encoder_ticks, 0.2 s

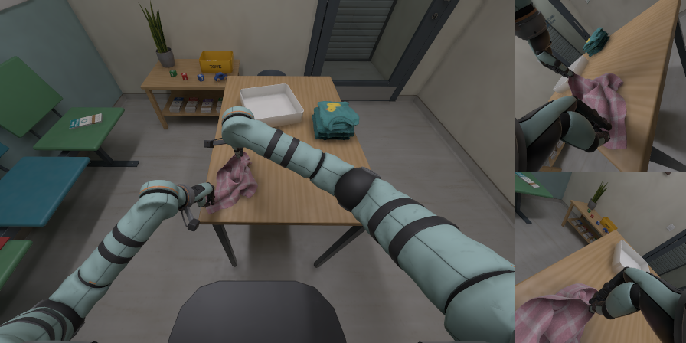R joints 66 9 -50 76 57 -104 96, 546 65 927, -7 4 -100, 100 2 -7, 0, tips 12 33 105, 18 38 104, 3 39 105. L joints 12 31 -24 126 52 -90 40, 400 151 859, 4 -2 -100, -87 48 -4, 0, tips 11 -34 102, 20 -44 106, 2 -46 106. Torso joints 280. Base. Head 0 48. Camera 117 2 1399, 60 0 -80, 0 -100 0
2798,2151,1474,2908,2699,868,3137,0,12,33,105,18,38,104,3,39,105,2182,2406,1779,3479,2640,1022,2502,0,11,-34,102,20,-44,106,2,-46,106,280,0,0,2048,2049,2593

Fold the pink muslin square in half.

2799,2150,1474,2907,2699,869,3137,0,18,69,84,15,17,91,5,27,98,2160,2392,1777,3489,2587,1036,2520,33,10,-15,103,21,-62,108,1,-61,106,280,0,0,2048,2049,2593
